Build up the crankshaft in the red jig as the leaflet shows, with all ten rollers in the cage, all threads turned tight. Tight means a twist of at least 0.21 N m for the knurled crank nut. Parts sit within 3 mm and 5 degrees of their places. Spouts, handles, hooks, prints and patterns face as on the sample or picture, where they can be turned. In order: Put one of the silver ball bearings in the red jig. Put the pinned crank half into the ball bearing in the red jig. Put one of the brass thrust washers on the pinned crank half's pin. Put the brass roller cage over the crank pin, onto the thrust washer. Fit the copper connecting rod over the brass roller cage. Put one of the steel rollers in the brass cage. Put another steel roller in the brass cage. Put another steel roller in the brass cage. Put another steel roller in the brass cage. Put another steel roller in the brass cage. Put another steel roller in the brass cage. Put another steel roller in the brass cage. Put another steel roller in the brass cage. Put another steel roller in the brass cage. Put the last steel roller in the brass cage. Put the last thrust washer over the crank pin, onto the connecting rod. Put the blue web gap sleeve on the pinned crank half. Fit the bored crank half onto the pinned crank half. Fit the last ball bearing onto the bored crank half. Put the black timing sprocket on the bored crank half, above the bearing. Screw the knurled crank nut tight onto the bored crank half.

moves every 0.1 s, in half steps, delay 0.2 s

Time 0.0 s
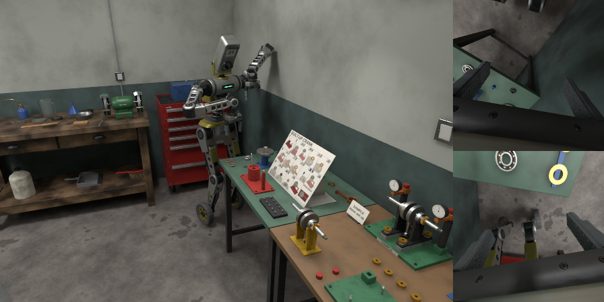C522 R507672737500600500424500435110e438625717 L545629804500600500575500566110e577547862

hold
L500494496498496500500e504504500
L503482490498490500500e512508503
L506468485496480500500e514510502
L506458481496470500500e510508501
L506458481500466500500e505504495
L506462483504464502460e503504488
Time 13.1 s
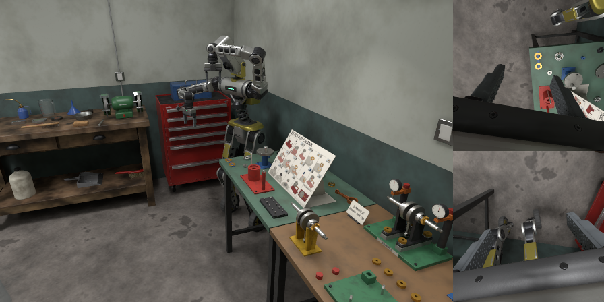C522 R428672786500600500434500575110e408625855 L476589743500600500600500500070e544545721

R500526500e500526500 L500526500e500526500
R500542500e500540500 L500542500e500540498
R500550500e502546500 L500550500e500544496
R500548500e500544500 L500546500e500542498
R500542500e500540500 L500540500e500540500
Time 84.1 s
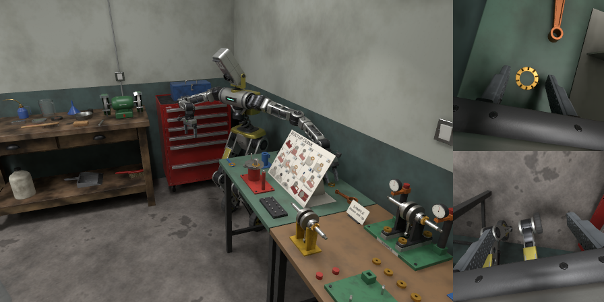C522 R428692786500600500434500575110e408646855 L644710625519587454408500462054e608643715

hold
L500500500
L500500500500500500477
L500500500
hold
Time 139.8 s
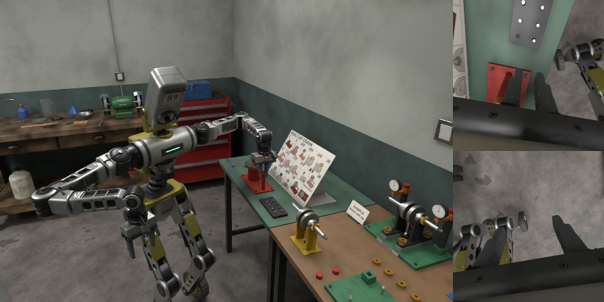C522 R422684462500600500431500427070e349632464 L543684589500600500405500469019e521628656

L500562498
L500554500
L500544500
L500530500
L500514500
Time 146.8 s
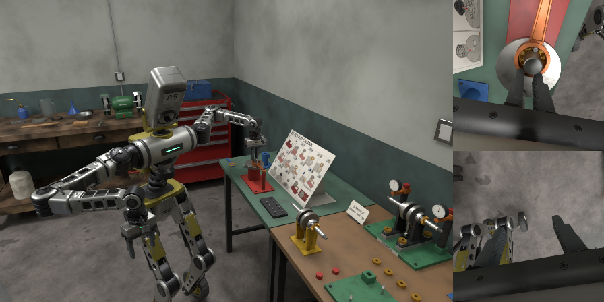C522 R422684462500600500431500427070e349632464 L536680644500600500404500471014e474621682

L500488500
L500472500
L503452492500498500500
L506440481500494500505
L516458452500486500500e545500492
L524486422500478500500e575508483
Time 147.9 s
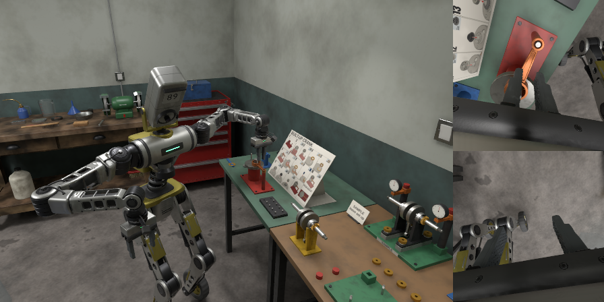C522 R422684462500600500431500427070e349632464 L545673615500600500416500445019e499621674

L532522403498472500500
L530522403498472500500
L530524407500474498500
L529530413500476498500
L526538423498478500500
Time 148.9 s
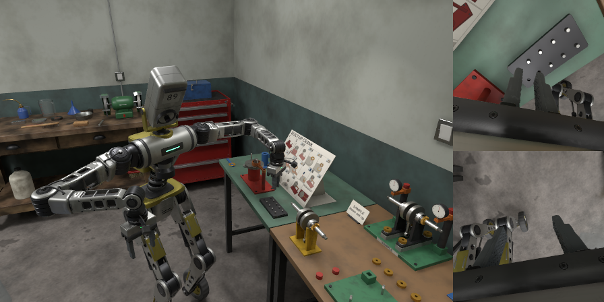C522 R422684462500600500431500427070e349632464 L557695579500600500442501419019e529632645

L500544502
L500528500
L500514500
hold
hold
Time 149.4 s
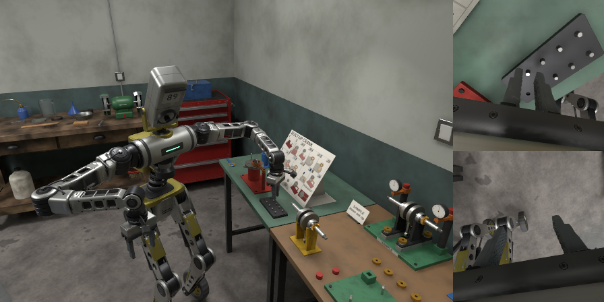C522 R422684462500600500431500427070e349632464 L557703579501600500441501419019e529635644

hold
L500510500
L500522500500500502500
L500526500
L500522500
L498514500
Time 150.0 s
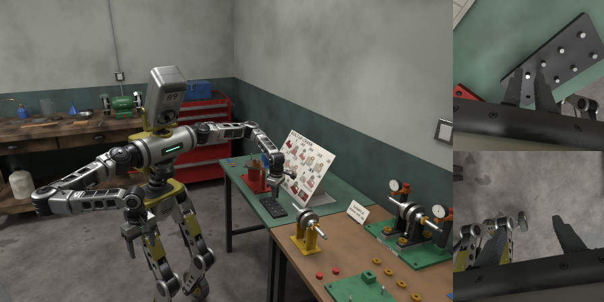C522 R422684462500600500431500427070e349632464 L557706579500600500442500419019e529636643

hold
hold
L502500500500500500488
hold
hold
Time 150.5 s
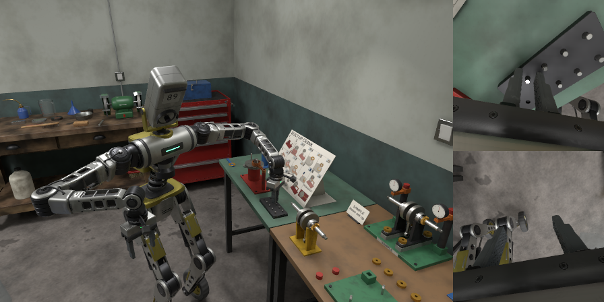C522 R422684462500600500431500427070e349632464 L556709579500600500441500419013e529636643

L500500500500500498497
hold
L500500500500500500500
L500500500500500502507
hold
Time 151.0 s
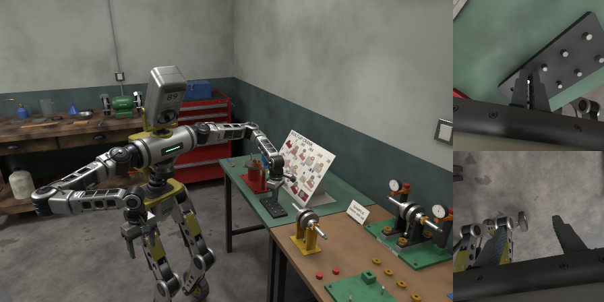C522 R422684462500600500431500427070e349632464 L556709579500600500441500419005e529636643

hold
hold
hold
L500486500
L500470500
L500448500
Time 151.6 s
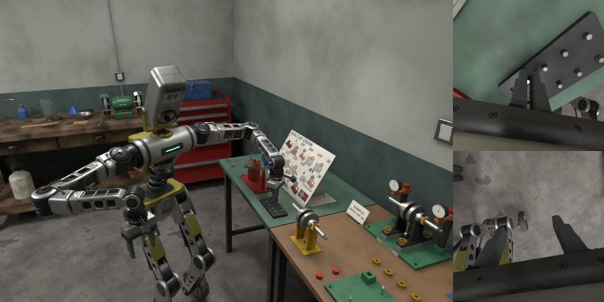C522 R422684462500600500431500427070e349632464 L556709579499600500441500419006e529636643

L500430500
L499418506
L496418516
L489426541
L482436566500502500500
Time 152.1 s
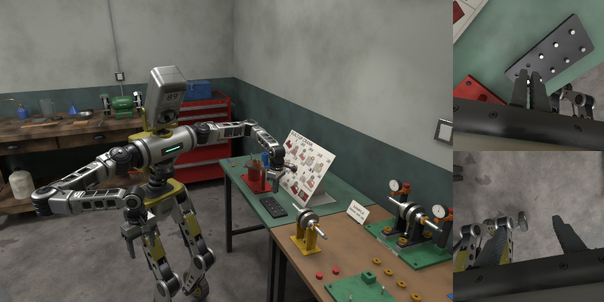C522 R422684462500600500431500427070e349632464 L556691580500600500441500419006e528631647

L479448584
L476458592
L476462596e433480566
L476462596e428486561
L476462596500502500500e422490557
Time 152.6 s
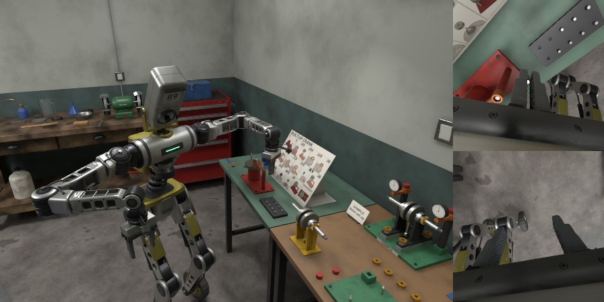C522 R422684462500600500431500427070e349632464 L551675603500600500441500419006e513624665

L476462596
L476466596
L477476590
L483508568
L491542543
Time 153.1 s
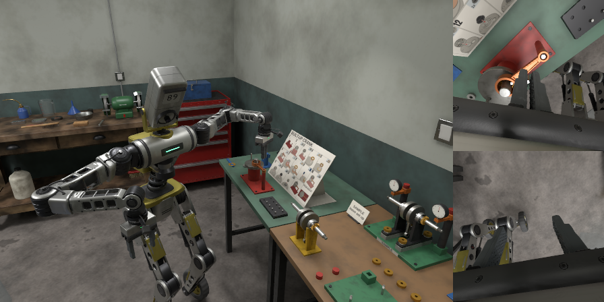C522 R422684462500600500431500427070e349632464 L545666627500600499440500420006e491621678

L496552520502502500500e485504504
L499546506
L502530500
L500516500
hold
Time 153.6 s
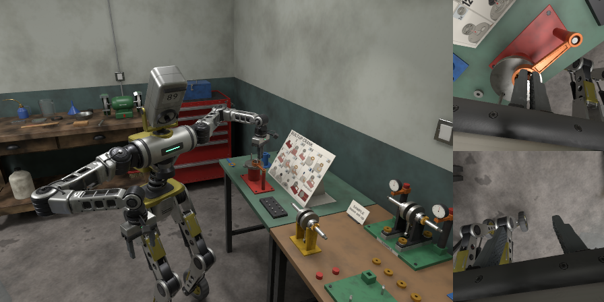C522 R422684462500600500431500427070e349632464 L543676635500600500439500421006e486621679

hold
hold
L498502500
L496502501
L496504501
L498508500
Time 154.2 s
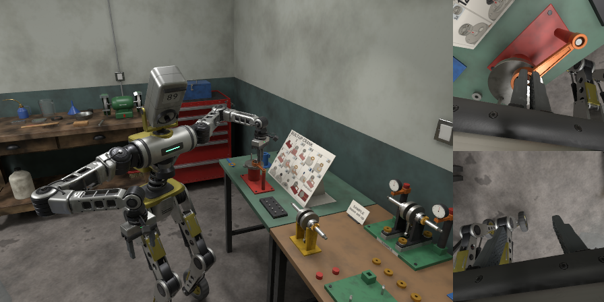C522 R422684462500600500431500427070e349632464 L542677635500600500439500420006e485621680

L500510500
L500512500
L500510500
L500508500
L500506500
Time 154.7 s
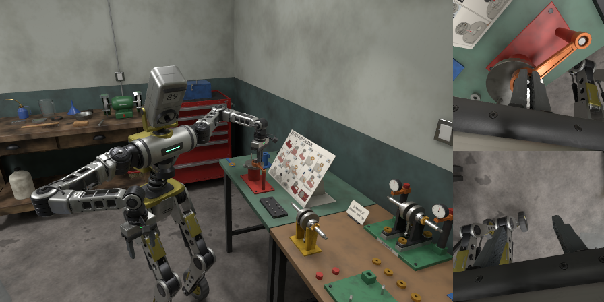C522 R422684462500600500431500427070e349632464 L542680635500600500439500420006e485621680

hold
hold
hold
L500500500500500500510
L500500500500500500508
hold
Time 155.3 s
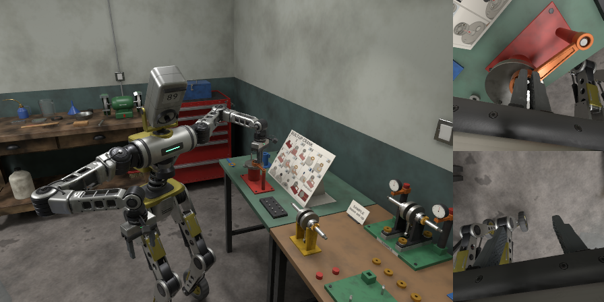C522 R422684462500600500431500427070e349632464 L542680635500600500439500421008e485621680

hold
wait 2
L500488500
L500472498
L501450490
L501440476500498500505e519508494
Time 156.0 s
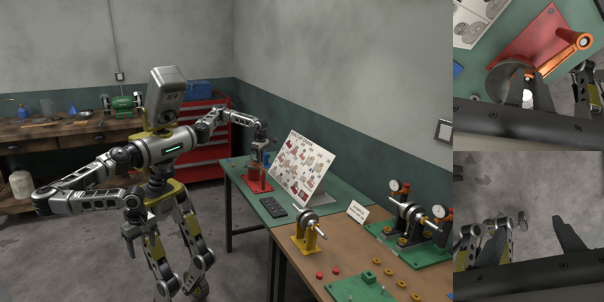C522 R422684462500600500431500427070e349632464 L542679635500600500439500421014e485620680

L503466444
L505502414
L506526402
L505536400
L505538400498498502500
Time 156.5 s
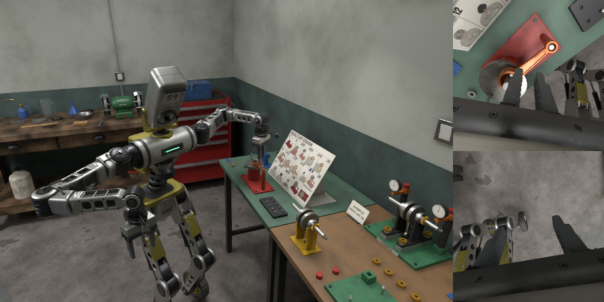C522 R422684462500600500431500427070e349632464 L543671621500600500440500420019e498622674

L505538400
L504538402500498500500
L504538404
L505544410
L506552422
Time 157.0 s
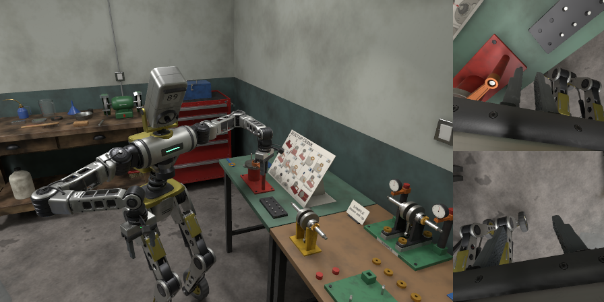C522 R422684462500600500431500427070e349632464 L544682593499600500441500419019e519627658

L503560448
L502564472
L499558490
L500546498
L500530500
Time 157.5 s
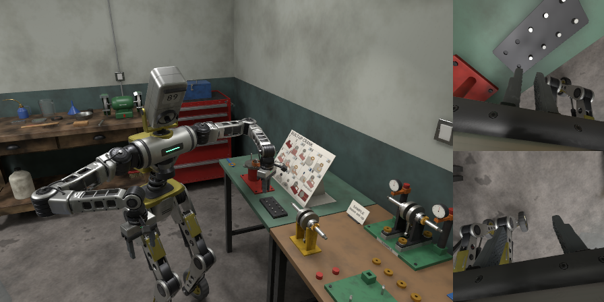C522 R422684462500600500431500427070e349632464 L545697578499600500441500419019e527633647

L500516502
hold
hold
L500500500
hold
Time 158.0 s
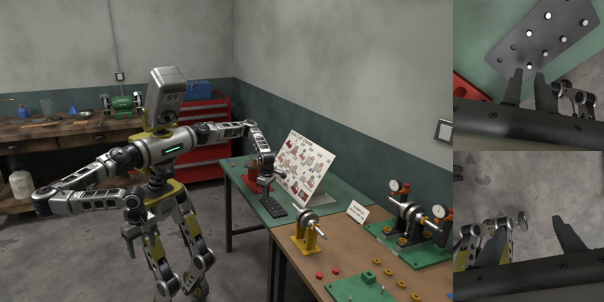C522 R422684462500600500431500427070e349632464 L544703578500600500441500419019e527634647

L500502500
L500510500
L500520500
L500526500
L500524500
L500514500
hold
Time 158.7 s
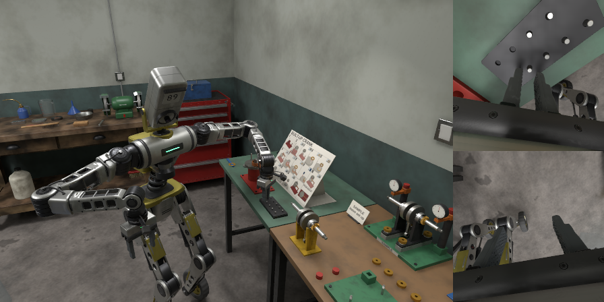C522 R422684462500600500431500427070e349632464 L545708578500600500441500419019e528635646

hold
L498500500500498500488
hold
hold
L500500500500500500497
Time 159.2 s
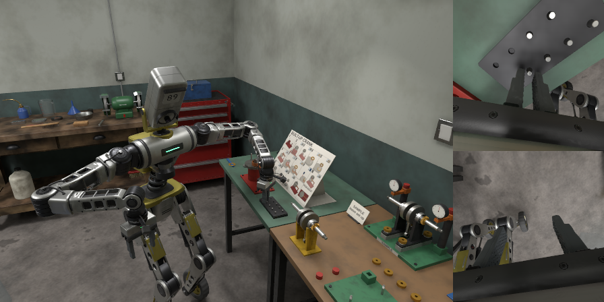C522 R422684462500600500431500427070e349632464 L544709578500600500442500419006e528635646

hold
hold
L500500500500500500507
hold
hold
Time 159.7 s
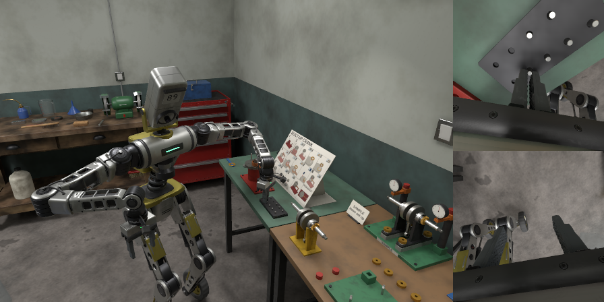C522 R422684462500600500431500427070e349632464 L544709578500600500442500419006e528635646

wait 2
L500486500
L500470500
L500448502
L499428508
L497420526
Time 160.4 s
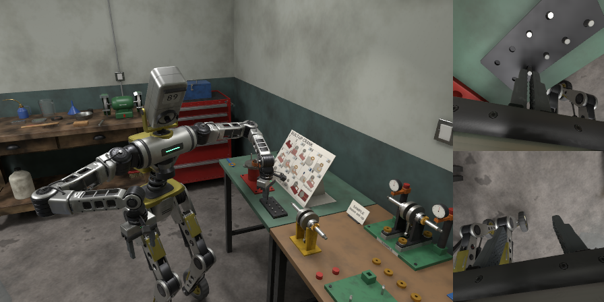C522 R422684462500600500431500427070e349632464 L544704578500600500442500419006e527634647

L492424549500502500500
L485438573
L481450588
L482456596e426474573
L482458596e417482568
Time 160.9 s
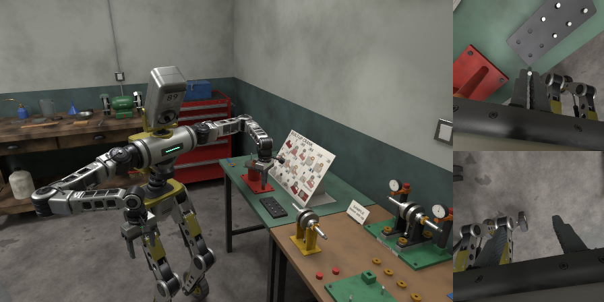C522 R422684462500600500431500427070e349632464 L541684594500600500441500419006e516625661

L480458596
L480456596500502500500
L480456596
L482458596
L482460596502502502500e418500526
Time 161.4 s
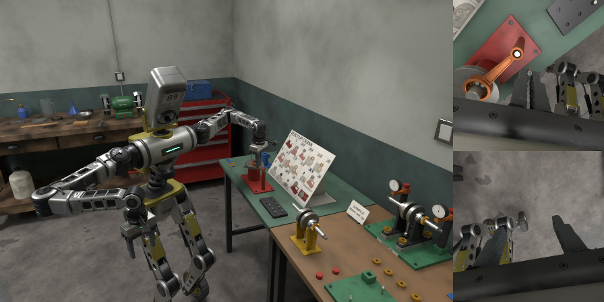C522 R422684462500600500431500427070e349632464 L537673618501600499440500420006e491621677

L482468593
L487504573
L492540549
L497552524
L499546508
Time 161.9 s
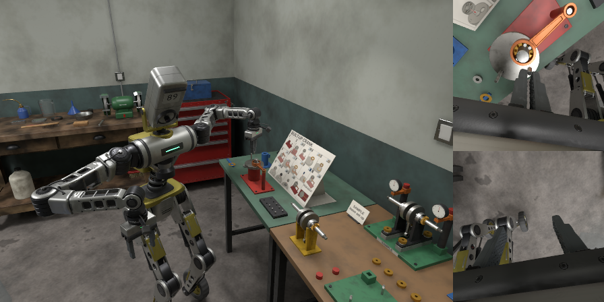C522 R422684462500600500431500427070e349632464 L532668641500600499440499420006e473621682

L500530500e500510500
L500516498e498508502
hold
hold
hold
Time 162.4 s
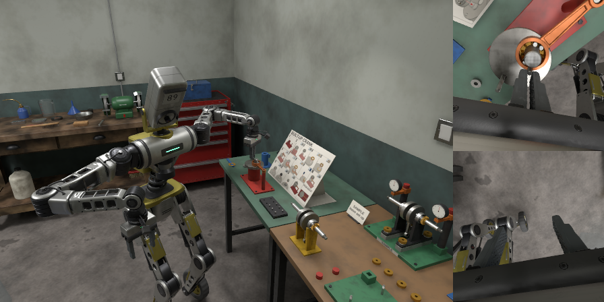C522 R422684462500600500431500427070e349632464 L532677643500600500440500420006e472622682

L502502498
L504502497
L504504497500502498500
L502508498
L500510500500500500500
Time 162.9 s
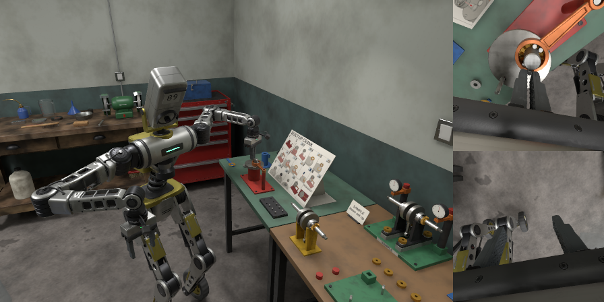C522 R422684462500600500431500427070e349632464 L533678642500600500439500421006e473621682

L500510500
L500510500
L500508500
L500506500
hold
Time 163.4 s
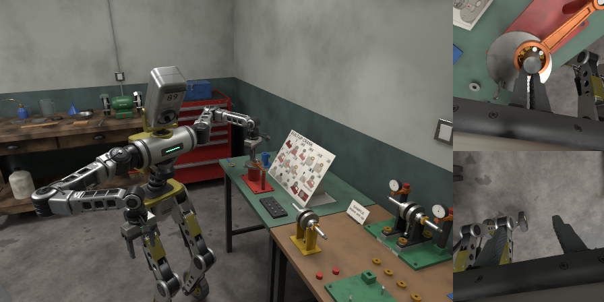C522 R422684462500600500431500427070e349632464 L533680642500600500439500421006e473621682

hold
hold
L500500500500500500510
L500500500500500500508
hold
hold
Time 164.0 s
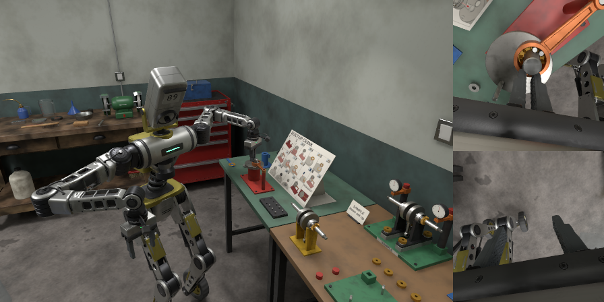C522 R422684462500600500431500427070e349632464 L533680642500600500439500421014e473621682

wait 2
L500486500
L500470498
L505448489500496500500
L509438473500492500505e529498496
L521464444500484500500e560504489
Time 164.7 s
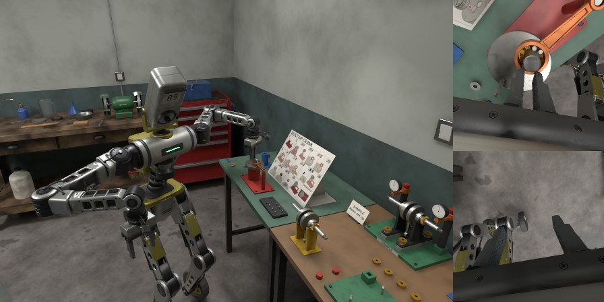C522 R422684462500600500431500427070e349632464 L533676642500600500440500420014e474621682

L533500415500478500500e589506479
L541522402500474500500
L539530400500472500500
L539532400500472500500
L539532400500474500500
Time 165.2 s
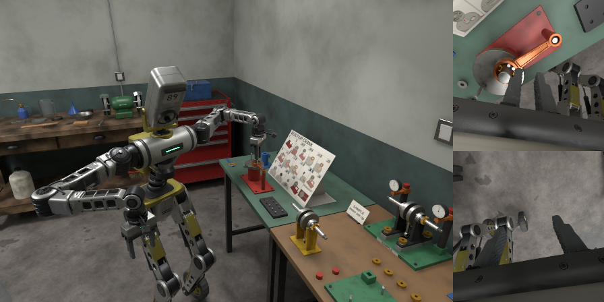C522 R422684462500600500431500427070e349632464 L541672622500600500455500411019e496622675

L539530402500474500500
L539530402498472500500
L539530402498472498500
L539532402500474498500
L536536406500476500500
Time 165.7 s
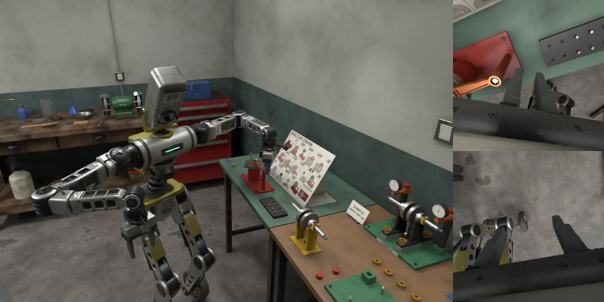C522 R422684462500600500431500427070e349632464 L551681595500600500480500402019e521627657

L531544417500478500500
L521556442498484498500e529516445
L512566467498490498500
L508560487
L502550498
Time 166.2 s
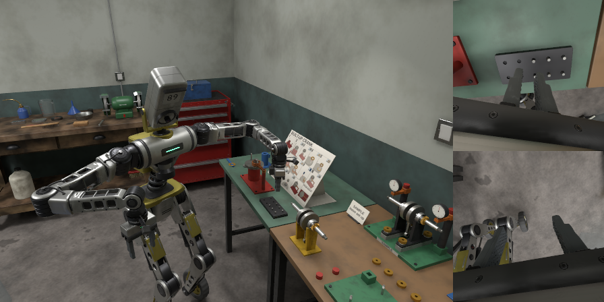C522 R422684461500600500431500427070e349632464 L559694573500600500499500400019e531633639

L500532502500500500500
L500518502
hold
L500502500
hold
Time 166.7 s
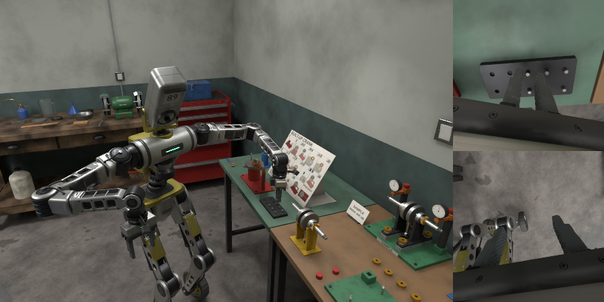C522 R422684462500600500431500427070e349632464 L559704573500600500500500400019e532636638

hold
L500510500
L500520500
L500524500
L498522500
L498514498
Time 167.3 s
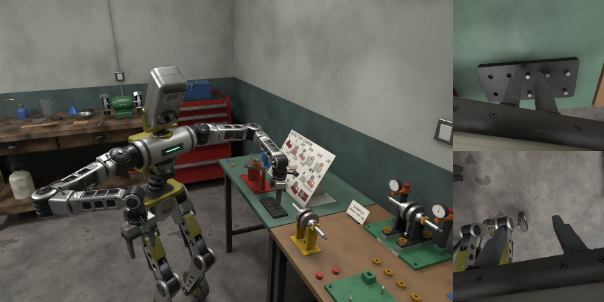C522 R422684462500600500431500427070e349632464 L559706572500600500500500400019e532637637

hold
L500500500
L500500500500500500488
hold
hold
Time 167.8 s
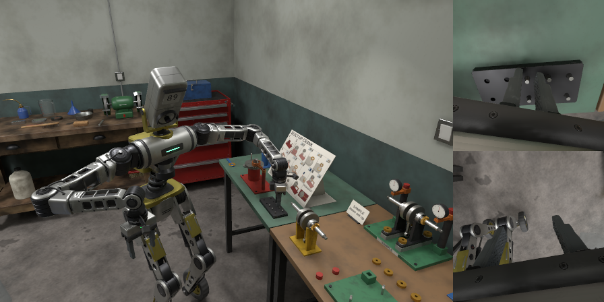C522 R422684462500600500431500427070e349632464 L559709572500600500500500400019e532637637

L500500500500500500497
hold
hold
L500500500500500500506
hold
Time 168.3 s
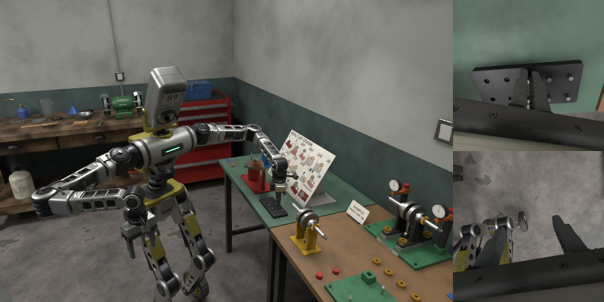C522 R422684462500600500431500427070e349632464 L559709572500600500500500400006e532637637

hold
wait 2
L500486500
L500470500
L500446502
L499426508
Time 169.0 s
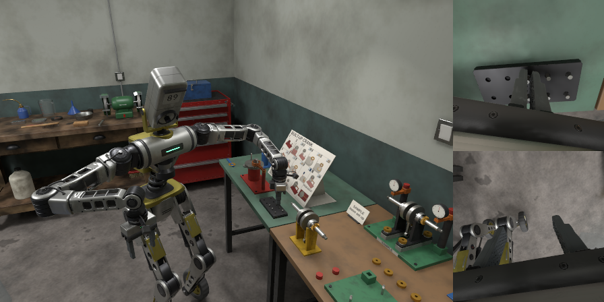C522 R422684462500600500431500427070e349632464 L559706572500600500500500400006e532636637

L494420530
L487424553500502500500
L482438576
L478452592
L476458598
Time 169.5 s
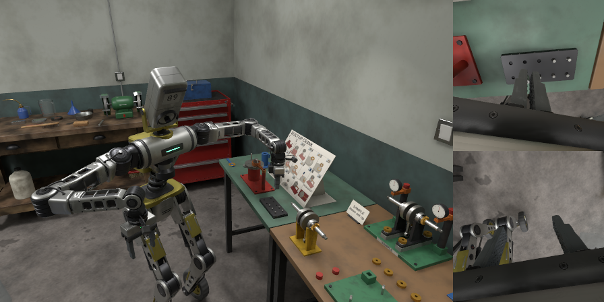C522 R422684462500600500431500427070e349632464 L557686583501600500499500400006e526630649

L476458598500502502500
L478456598
L478456598
L478458598e425488553
L478458598502502500500e426496545
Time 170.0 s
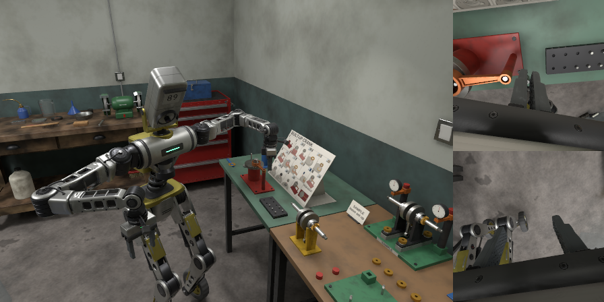C522 R422684462500600500431500427070e349632464 L551674610500600499499499400006e507623669

L478460598
L478468594
L483502574
L488536551
L495552526
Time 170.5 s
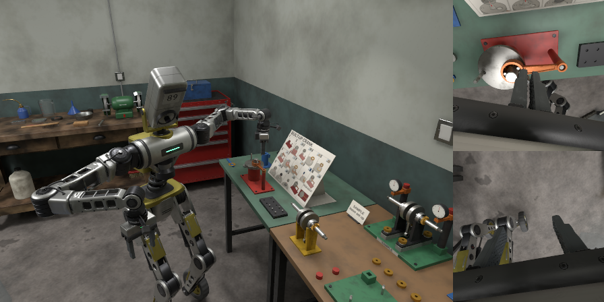C522 R422684462500600500431500427070e349632464 L545666635500600500498500400006e488621679

L499548508
L500532500e500504500
L500518500e498508502
hold
hold
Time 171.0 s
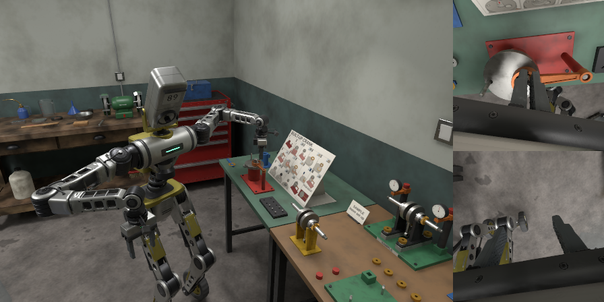C522 R422684462500600500431500427070e349632464 L544677639500600500498500400006e485621680

hold
L500500498
L496502498
L496504498
L498508500
L498510500
